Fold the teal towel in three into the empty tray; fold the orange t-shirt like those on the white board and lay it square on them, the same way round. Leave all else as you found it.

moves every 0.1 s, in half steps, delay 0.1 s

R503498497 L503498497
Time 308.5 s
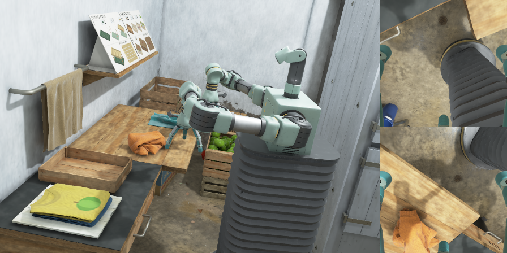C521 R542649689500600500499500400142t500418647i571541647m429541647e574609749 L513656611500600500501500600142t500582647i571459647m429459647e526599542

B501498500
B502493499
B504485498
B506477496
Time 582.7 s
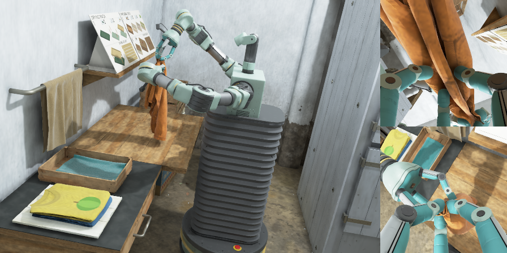C521 R472578693456579458504549587003t500494646i505508647m487502645e522555780 L473601688514525596401500515033t500525647i522488647m479488647e525599596

hold
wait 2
Lt500497500i498501500m503501500
L503498503t500495500i496502500m505503500
L501498504t500495500
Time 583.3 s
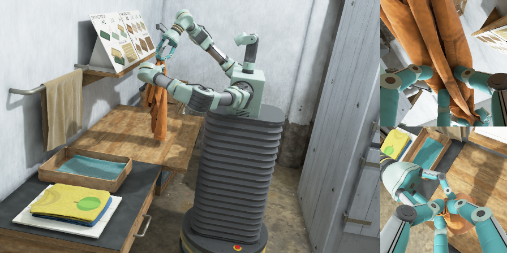C521 R472578693456579458504549587003t500494646i505508647m487502645e522555780 L473601688514525596401500515031t500523647i521488647m480488647e525599596

Lt500495500i496502500m505503500
Lt500495500i496502500m505503500
Lt500495500i496503500m505503500
Lt500495500i496503500m505503500
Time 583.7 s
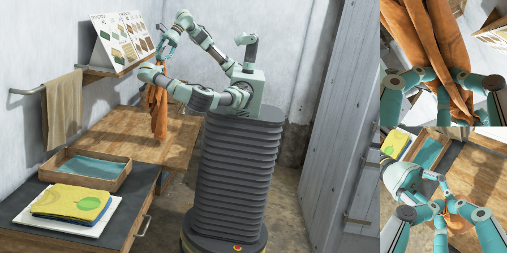C521 R472578693456579458504549587003t500494646i505508647m487502645e522555780 L473601688514525596401500515018t500517647i516491647m486492647e524599596

Lt500495500i496503500m505503500
Lt500495500i495502500m505503500
Lt500495500i495502500m505503500
Lt500495500i495503500m506503500
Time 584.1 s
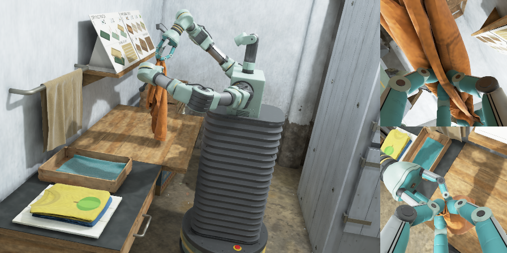C521 R472578693456579458504549587003t500494646i505508647m487502645e522555780 L473601688514525596401500515008t500511647i512493647m491495647e524599596

Lt500494500i495503500m506504499
Lt500493499i495503499m507505498
Lt500497498i494504499m504503498
Li493505499
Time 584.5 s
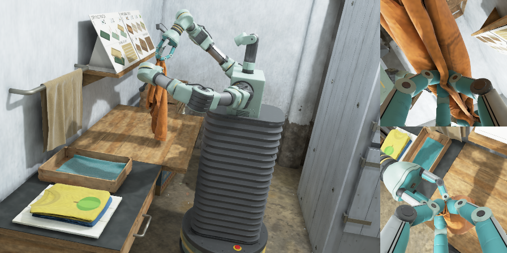C521 R472578693456579458504549587003t500494646i505508647m487502645e522555780 L473601688514525596401500515003t500509649i508494648m493495649e524599596

hold
Lt500492497i494505496m508506496
Lt500482491i482512486m521513486
Lt500473483i471518474m531519474
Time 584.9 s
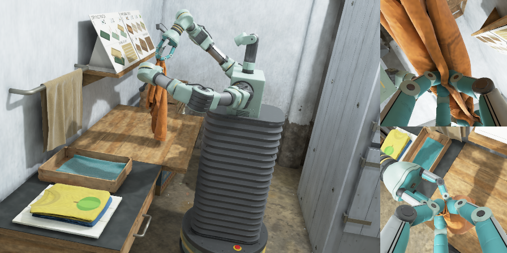C521 R472578693456579458504549587003t500494646i505508647m487502645e522555780 L473601688514525596401500515001t500510648i506495649m494496649e524599596

Lt500469479i467521468m535521467
hold
Lt500470480
L503496503
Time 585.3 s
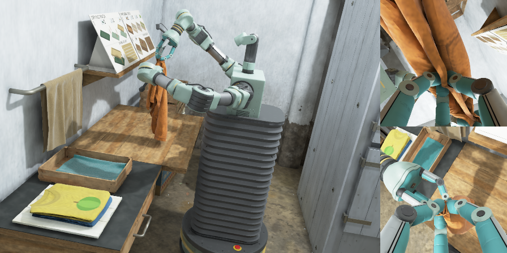C521 R472578693456579458504549587003t500494646i505508647m487502645e522555780 L473601688514525596401500515000t500509648i505495648m495495648e524599596

hold
L501496504
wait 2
L504498504
L503498506
hold
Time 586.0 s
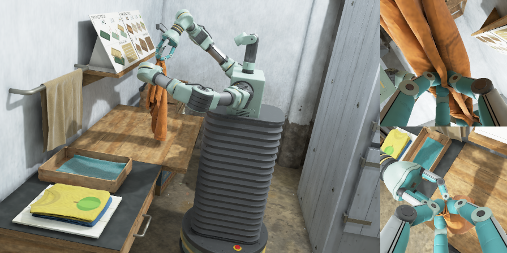C521 R472578693456579458504549587003t500494646i505508647m487502645e522555780 L473601688514525596401500515000t500509648i505495648m495495648e524599596

hold
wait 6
L504498504
hold
hold
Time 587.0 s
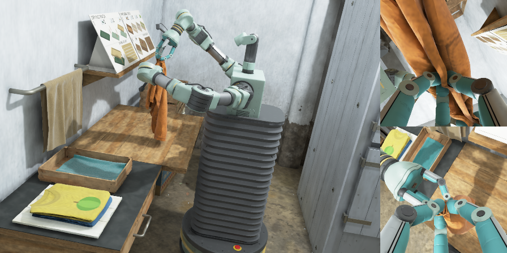C521 R472578693456579458504549587003t500494646i505508647m487502645e522555780 L473601689514525596401500515000t500509648i505495648m495495648e524599597

L503496503
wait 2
R504498504499502499500 L502492496499500501500
R504498507494506497500 L501486489496498501500
R504498510492510494500 L501482480491498502500
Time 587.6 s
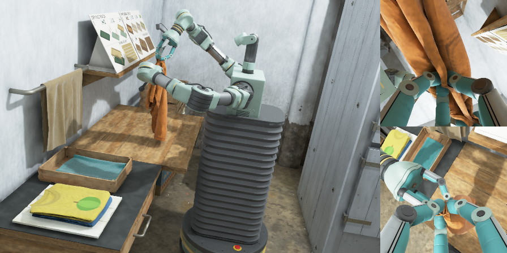C521 R472578693456579458506550587003t500494646i505508647m487502645e522555780 L472600688514526596401500514000t500509648i505495648m495495648e524598597

R504496510489512491500 L501478477489496502500
R505496512488514490500 L501476477487496501500
R505496512486516488500 L501472475487496501500
R504498513486518488500 L501470475484498501500
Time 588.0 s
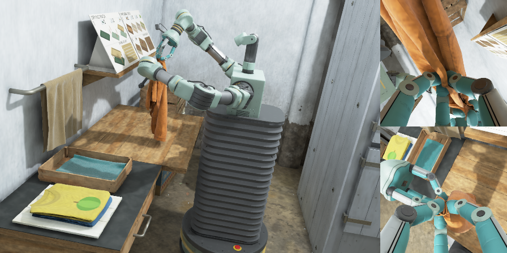C521 R472578695457579456516555582003t500494646i505508647m487502645e521557783 L472597684511533594401500512000t500509648i505495648m495495648e525595596

R504498513485518487500e488518511 L501466475483496502500
R506498513485520487500 L501462477483496502500
R506496513484520485500 L501460480483496502500
R507496510484522485500 L502458485483496502500
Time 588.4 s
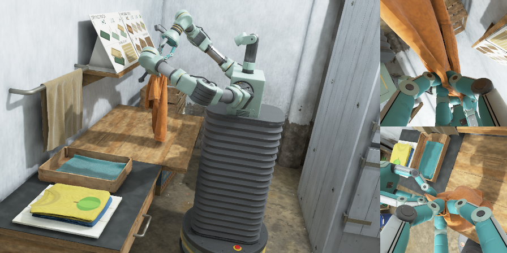C521 R473578696458578454529560575003t500494646i505508647m487502645e520558785 L471592679509541591400500510000t500509648i505495648m495495648e526592596

R505498509482522484500 L502458487481494503500e498458515
R507498507479522484500 L503456492480494502500
R505498506478522482500 L503456497482494501500
R505496506477524481500 L506454503483492499500
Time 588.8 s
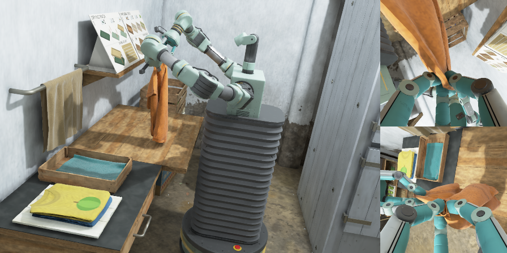C521 R473578697459577450544564562003t500494646i505508647m487502645e519560787 L471585677506551586400500507000t500509648i505495648m495495648e526585599

R506498503477524478500 L505454506484492501500
R506498503477522478500 L507452505484490501500
R507498502477522478500 L508452506484490501500
R507498505478522479500 L508452509484490501500
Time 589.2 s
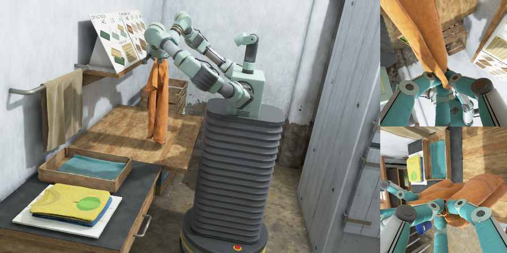C521 R473578697462574445561565545003t500494646i505508647m487502645e517564790 L472577677501560580400501501000t500509648i505495648m495495648e526577602

R507498505480520481500 L508454512487492501500
R507498505481518482500 L506456513487494501500m534522467
R506498503481518482500 L506458513489494499500
R506500500482516484500 L508460515489494499500
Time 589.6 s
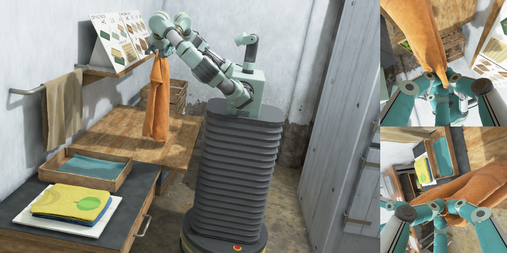C521 R474578697463571440575561526003t500494646i505508647m487502645e515568792 L472569679497567574400500496000t500509648i505495648m495495648e526568608

R504500502484514485500 L508464515490492501500
R507498502486512488500 L508468515490494501500
R506498503489510491500 L506472513493496501500
R506498503495506494500
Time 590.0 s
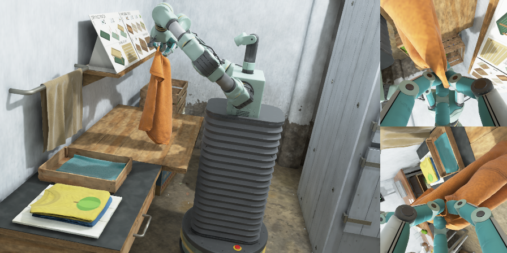C521 R474578697464568437581557515003t500495646i504509647m487501645e515570794 L473564681495571570400500492000t500509648i505495648m495495648e526564611

R503500503t500525483 L504490504
hold
hold
hold
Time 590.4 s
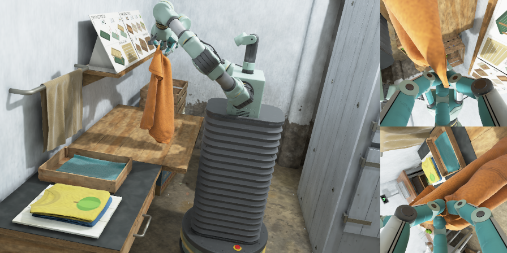C521 R474578697464568436582556513003t500495646i504509647m486501645e514570794 L473563681494572569400500492000t500509648i505495648m495495648e526562612

hold
hold
hold
hold
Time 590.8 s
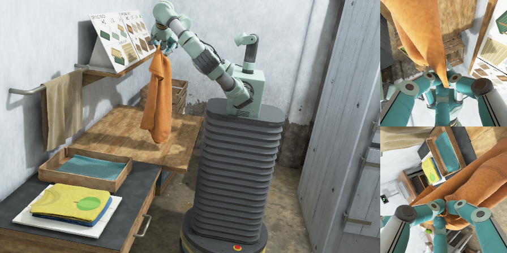C521 R475578697464568436582556513003t500495646i504509647m486501645e514570794 L473563681494572569400500492000t500509648i505495648m495495648e526562612

hold
hold
hold
hold
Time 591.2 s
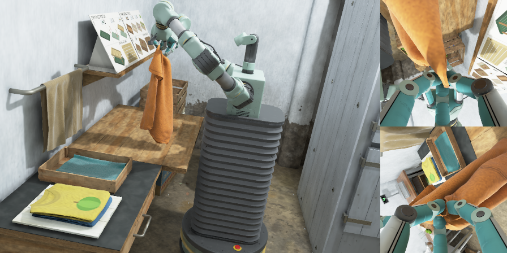C521 R474578697464568436582556513003t500495646i504509647m486501645e514570794 L473563681494572569400500492000t500509648i505495648m495495648e526562612

hold
hold
hold
hold
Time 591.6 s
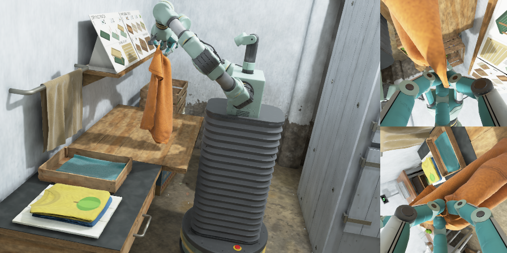C521 R475578697464568436582556513003t500495646i504509647m486501645e514570794 L473563681494572569400500492000t500509648i505495648m495495648e526562612

hold
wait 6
Rt500521486i474479476m528491481
Rt500503495i492489490m513499493
Rt500481500i515502498m494511500
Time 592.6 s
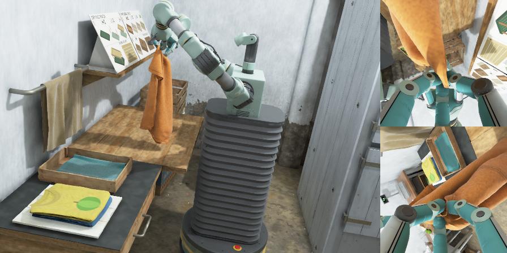C521 R475578697464568436582556513004t500494646i504508647m486500645e514570794 L473563681494572569400500492000t500509648i505495648m495495648e526562612

Rt500475501i523507500m486515502
R503500503t500474502i525510501m484517503
Rt500487501i515508501m489509502
Rt500497500i505503500m496503500
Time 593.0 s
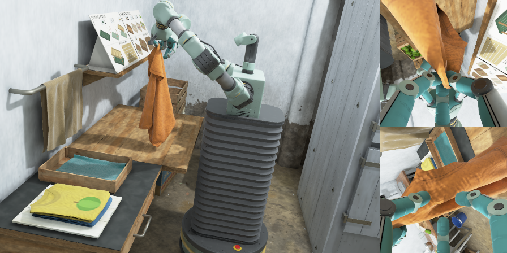C521 R475578697464568436582555513045t500468647i526515646m474515646e514571794 L473563681494572570400500492000t500509648i505495648m495495648e526562612

hold
hold
R504498502t500501500m500499500
R506498503
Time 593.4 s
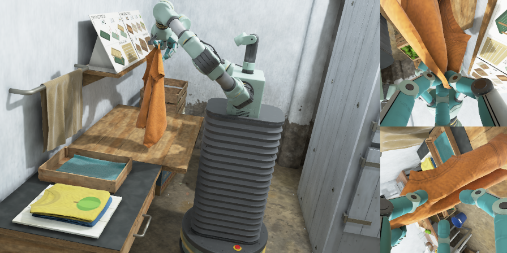C521 R474578697464568436582555513049t500468647i528516646m472516646e514571794 L473563681494572570400500492000t500509648i505495648m495495648e526562612

R506500503
R504500504
R504500504
R504500504
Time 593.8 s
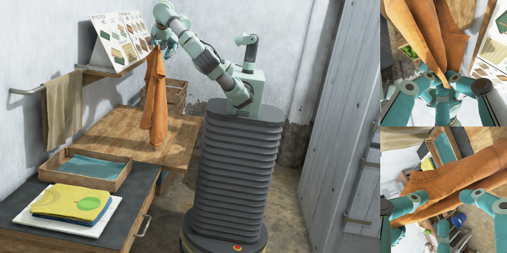C521 R475579697464568436582556513048t500468647i528516646m472516646e514571794 L473563681494572570400500492000t500509648i505495648m495495648e526562612

R504500504
R504502504
hold
R505502506497500500500
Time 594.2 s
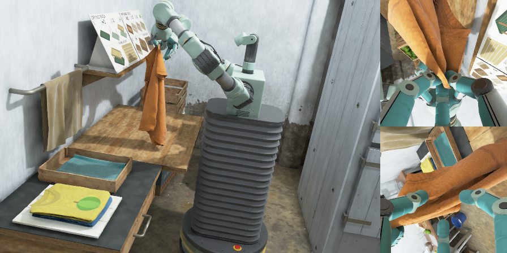C521 R475579698464568436582556513048t500468647i528516646m472516646e514571795 L473563681494572570400500492000t500509648i505495648m495495648e526562612

R507500507494500500500
R509500513493500498500
R511500517490498498500
R513500523490498498500
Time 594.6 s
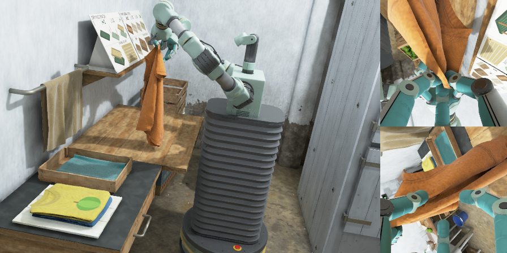C521 R476580699465567434582555512048t500468647i528516646m472516646e514573797 L473563681494572570400500492000t500509648i505495648m495495648e526562612

R516502529489498499500
R517502533490498498500
R518502535489498497500
R518504535489498497500
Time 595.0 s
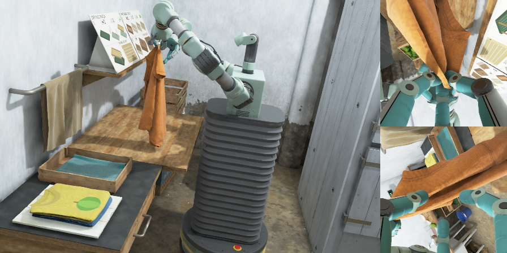C521 R478580704466562429583555508048t500468647i528516646m472516646e514579805 L473563681494572570400500492000t500509648i505495648m495495648e526562612

R518506535490498498500
R515506535487500495500
R513506535486504491500
R513512535482510484500
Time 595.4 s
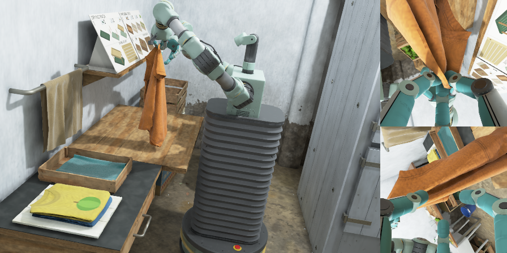C521 R480582709468558425584554505048t500468647i528516646m472516646e514583811 L473563681494572570400500492000t500509648i505495648m495495648e526562612

R513520535478516476500
R512530537476520473500
R511536539474522469500
R511544539474522469500
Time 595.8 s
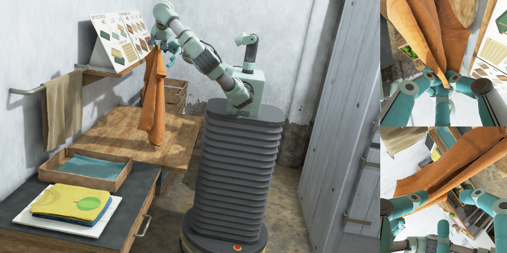C521 R482586716468552421591541490048t500468647i528516646m472516646e515591818 L473563681494572570400500492000t500509648i505495648m495495648e526562612

R510548537474522469500
R511550533474520469500
R509550530476520468500
R507548523477520469500
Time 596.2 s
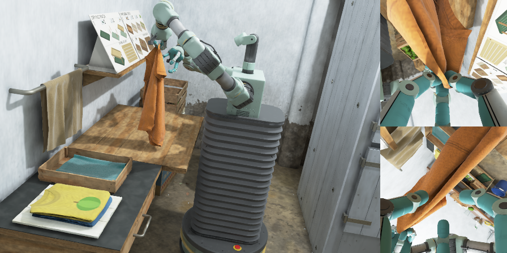C521 R483594722466546418594520472048t500468647i528516646m472516646e518604826 L473563681494572570400500492000t500509648i505495648m495495648e526562612

R506546516479518474500
R505540509481512482500
R504538504486504491500
R503534503490498498500
